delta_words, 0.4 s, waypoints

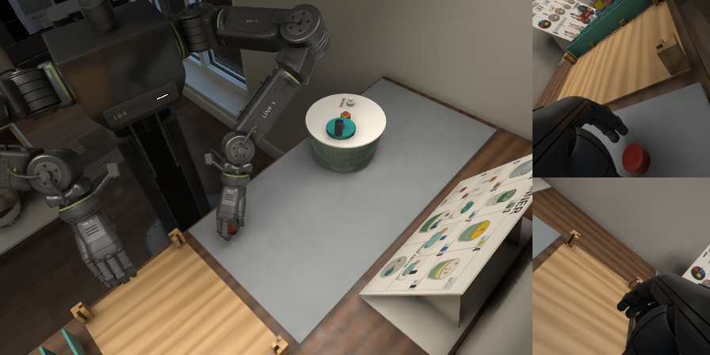R -328 609 330, 0 100 0, 53 0 -85, 59, tips 13 3 105, 18 75 106, 3 75 105, -10 76 102, -24 78 91. L -162 770 499, 0 100 0, 28 0 96, 50, tips 13 -8 105, 20 -71 106, 6 -71 105, -8 -34 55, -18 -33 50. Base. Camera 804, -8 77 64, 100 10 0

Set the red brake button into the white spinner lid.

R right 0 open 1t500500500i500501500m500501500r500501500l500500500 L down 12 tipaway 0 open 1t500500500i500500500m500500500r499500499l500500499 B499500500
